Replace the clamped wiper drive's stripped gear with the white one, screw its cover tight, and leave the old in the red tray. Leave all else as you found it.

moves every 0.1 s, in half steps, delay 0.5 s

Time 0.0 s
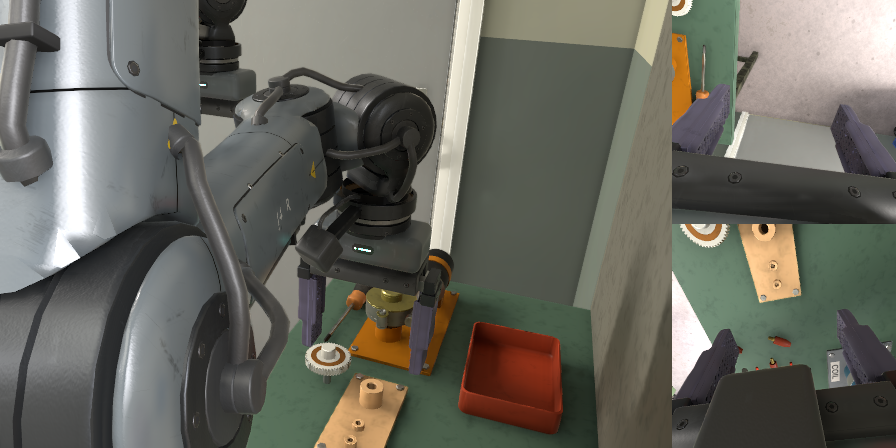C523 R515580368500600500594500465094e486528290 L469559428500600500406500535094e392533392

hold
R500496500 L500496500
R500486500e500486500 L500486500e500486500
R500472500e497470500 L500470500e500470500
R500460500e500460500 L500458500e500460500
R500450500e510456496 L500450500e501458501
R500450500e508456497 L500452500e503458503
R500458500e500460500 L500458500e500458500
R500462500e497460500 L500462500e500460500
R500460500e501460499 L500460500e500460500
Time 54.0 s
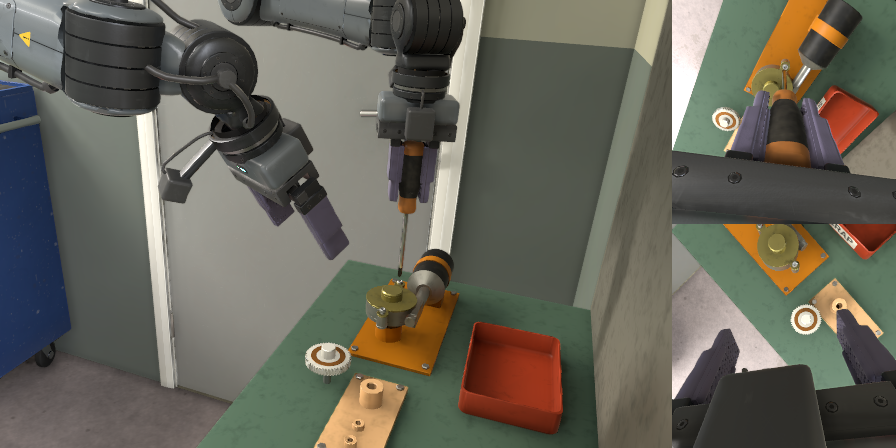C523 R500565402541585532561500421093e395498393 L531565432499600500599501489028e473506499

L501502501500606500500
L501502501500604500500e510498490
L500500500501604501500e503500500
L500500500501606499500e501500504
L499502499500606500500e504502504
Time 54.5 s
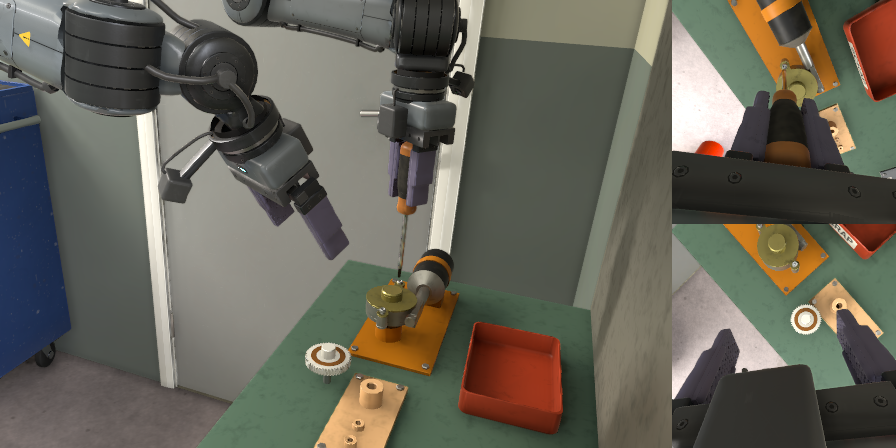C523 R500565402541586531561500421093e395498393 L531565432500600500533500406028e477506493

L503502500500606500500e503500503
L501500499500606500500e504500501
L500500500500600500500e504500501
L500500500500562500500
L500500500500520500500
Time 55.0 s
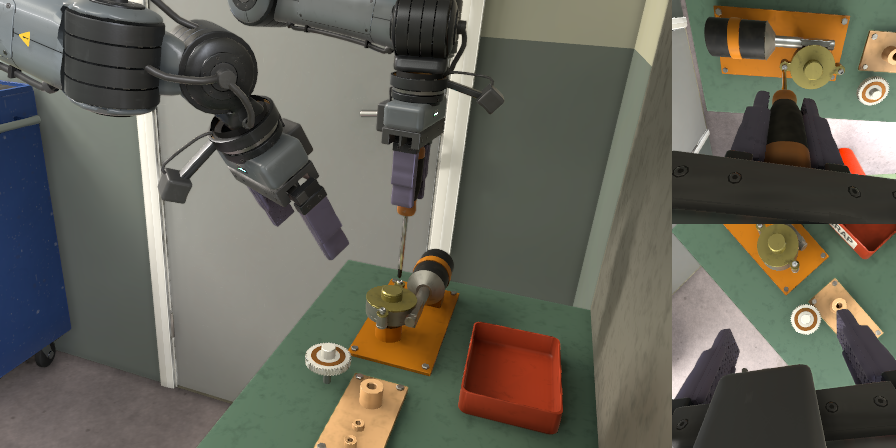C523 R500565402541586531561500421093e395498393 L531566432501600501445501416028e478506492

hold
hold
L499502499
L499504499
L501508499
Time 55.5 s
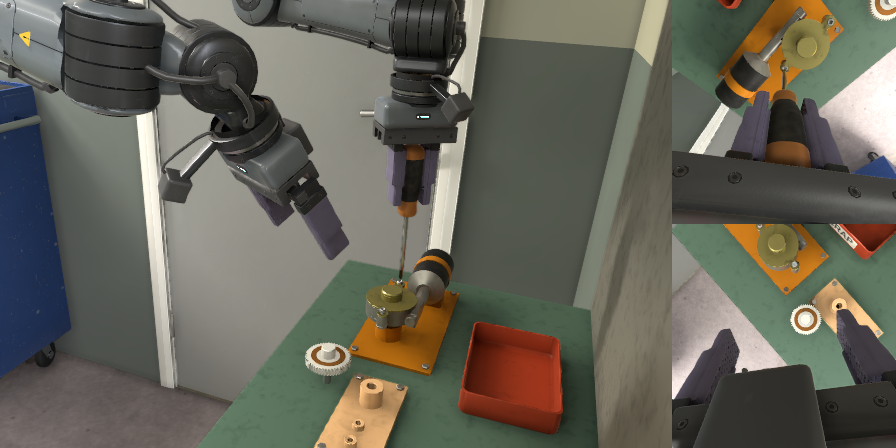C523 R500565402541585532561500421093e395498393 L531566432501600500402501480028e480506493

L501510499500492500500
L500506500500456500500
L499506501500416497500
L499506501499398499500
L499508501499394501500
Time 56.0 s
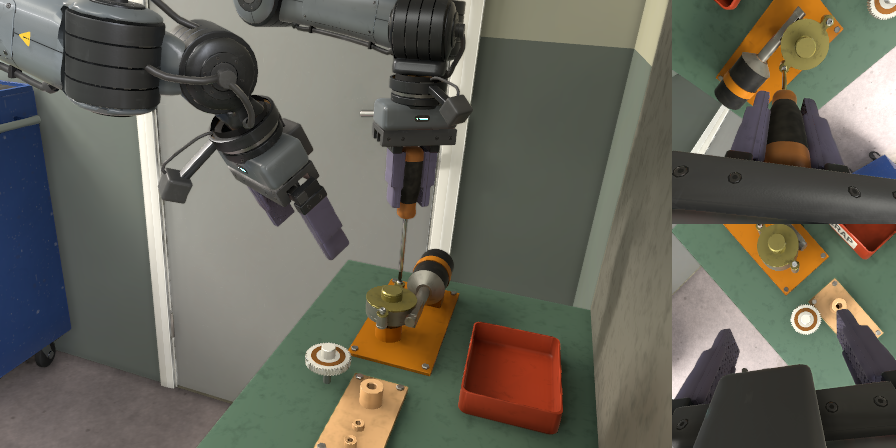C523 R500565402541586532561500421093e395498393 L531567432501600500402501479028e480506493

L499508501500394500500
L499506501499394499500
L497506500499394499500
L497506500499394501500
L497506500499394501500
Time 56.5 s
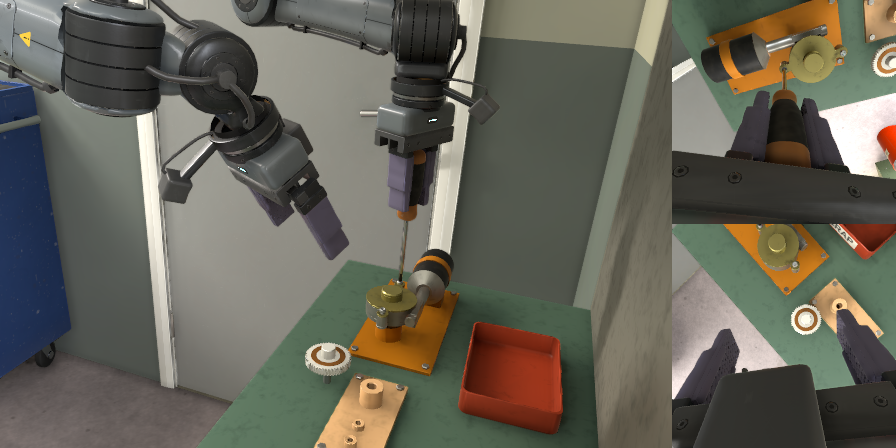C523 R500565402541585532561500421093e395498393 L532567432501600501433501426028e479506496

L497506500497394500500
L497506500497394500500
L497506497497394500500
L497506497497394500500
L497506497497394500500
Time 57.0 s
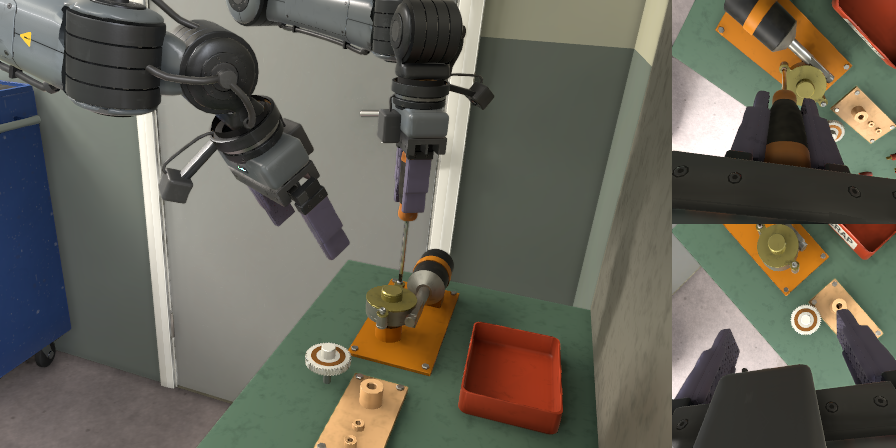C523 R501565402541585532561500421093e395498393 L532567432500600502536501407028e476506500

L499506499497394500500
L500506497497394500500
L500506497497394500500
L500506497496394499500
L497506497497394497500
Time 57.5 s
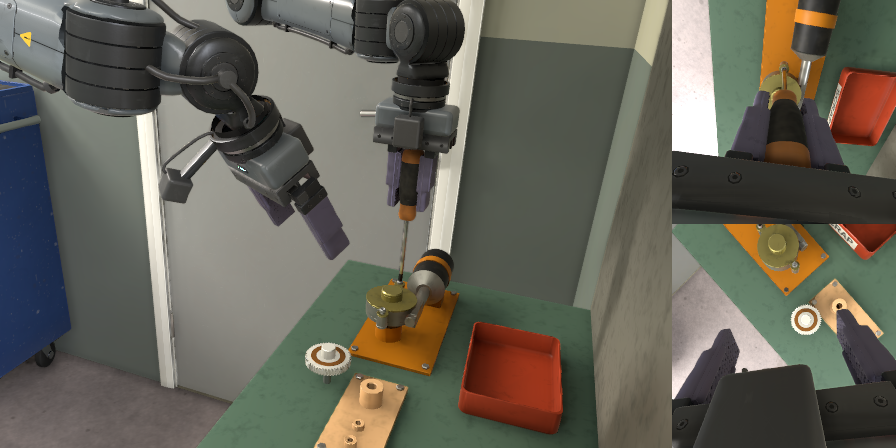C523 R500565402541585532561500421093e395498393 L531567432500600501596501471028e475506502

L500506497496394499500
L500506497496394499500e502500480
L500506497497394497500
L500506497497394497500
L501506499497394497500
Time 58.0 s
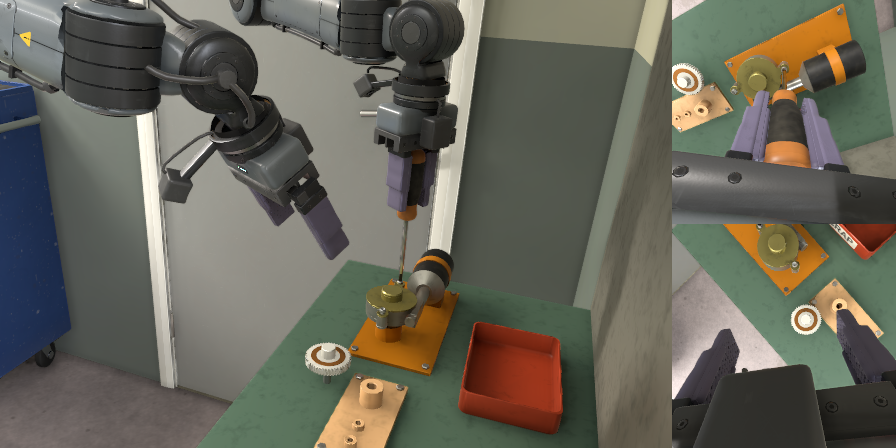C523 R500565402541585532561500421093e395498393 L531567432499600501576500565028e476506502

L501506499497394497500
L503506500497394497500
L500506500497394497500e488500483
L500506500497394497500e483500495
L500506500499394496500e483500497
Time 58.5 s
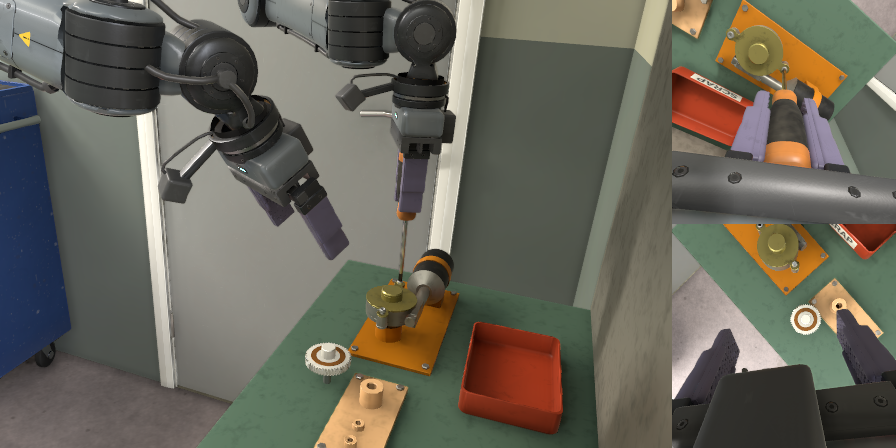C523 R500565402541586532561500421093e395498393 L531567432500600501476500597028e481506497

L500506500500394497500e490500499
L500506500499394499500e490500496
L500506500500394497500e491500497
L499506501500394497500e491500497
L499506501499394499500e490500496
